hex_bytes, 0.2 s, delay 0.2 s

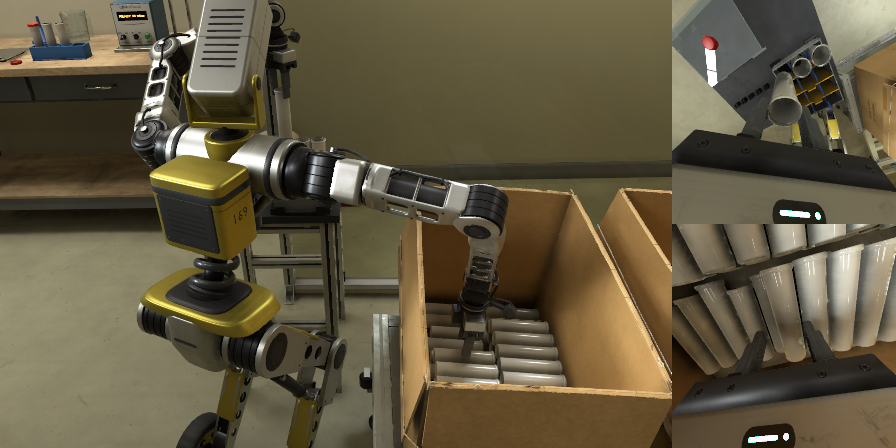R 279 965 1013, -7 100 4, -7 4 -100, 52. L -175 466 1507, 1 100 1, 68 0 -74, 41. Base. Camera 1483, -2 51 86, 100 4 0

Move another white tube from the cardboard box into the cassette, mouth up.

8047D089080080080086580C8048FA800800800BDD800800800
